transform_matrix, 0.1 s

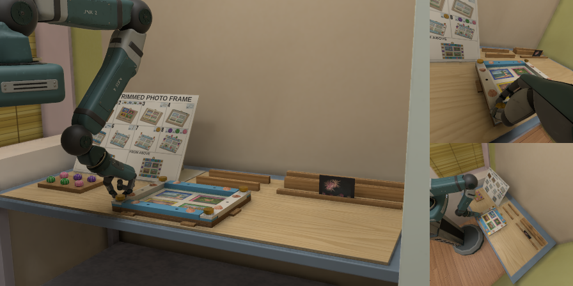R 341 94 852, 13 43 -89, 94 -34 -3, 3, tips 20 34 123, 19 59 124, 6 45 63. Base. Camera -269 -1136 1259, 60 78 -19, 79 -61 -1
matrix: 0.316 0.940 0.130 0.341 0.837 -0.341 0.428 0.094 0.446 -0.027 -0.894 0.852; gripper: 0.003; thumb: 0.020 0.034 0.123; index: 0.019 0.059 0.124; middle: 0.006 0.045 0.063
base: 0.000 0.000 0.000

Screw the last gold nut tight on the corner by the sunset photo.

matrix: 0.365 0.915 0.174 0.338 0.786 -0.403 0.468 0.089 0.499 -0.034 -0.866 0.853; gripper: 0.000; thumb: 0.019 0.052 0.116; index: 0.019 0.043 0.117; middle: 0.006 0.044 0.063
